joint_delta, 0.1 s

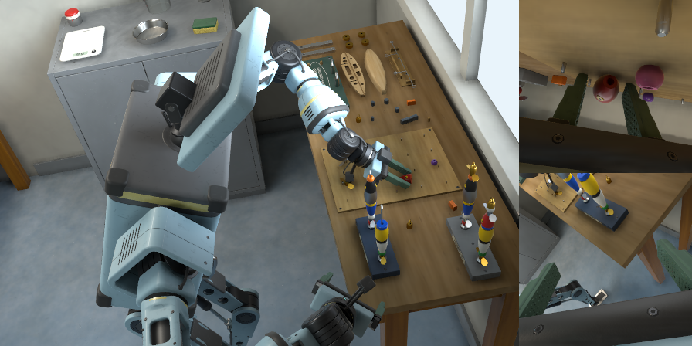R joints 63 86 -36 123 125 -54 -27, 418 -276 1071, 27 75 -60, 83 -50 -26, 110. L joints 104 49 -111 108 13 -46 -91, 603 212 885, 80 -17 -58, 22 98 2, 40. Torso joints 445. Base. Camera 392 -972 2126, -12 71 -70, 99 1 -15

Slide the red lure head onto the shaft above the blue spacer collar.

L500500500500500500500495 B500500500
